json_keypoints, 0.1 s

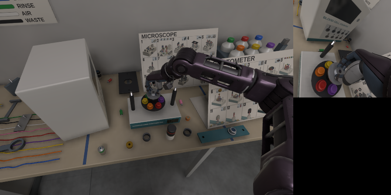R 518 -130 152, 0 0 -100, 75 66 0, 16, tips 13 24 104, 20 53 106, 6 54 105, -9 35 47, -18 35 43. Base. Head -12 48. Camera 128 -19 565, 65 -14 -74, -21 -98 0
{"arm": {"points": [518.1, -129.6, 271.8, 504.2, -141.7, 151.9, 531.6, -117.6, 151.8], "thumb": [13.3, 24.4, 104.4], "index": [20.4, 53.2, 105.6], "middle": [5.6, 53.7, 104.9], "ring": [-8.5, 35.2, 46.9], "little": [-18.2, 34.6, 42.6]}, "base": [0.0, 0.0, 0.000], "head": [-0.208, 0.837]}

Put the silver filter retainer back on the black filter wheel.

{"arm": {"points": [517.8, -129.5, 266.4, 509.6, -136.6, 146.4, 525.7, -122.4, 146.4], "thumb": [14.8, 39.4, 100.1], "index": [19.0, 45.7, 103.4], "middle": [5.1, 47.3, 102.9], "ring": [-8.8, 34.5, 47.4], "little": [-17.9, 34.6, 42.5]}, "base": [0.0, -0.1, 0.000]}
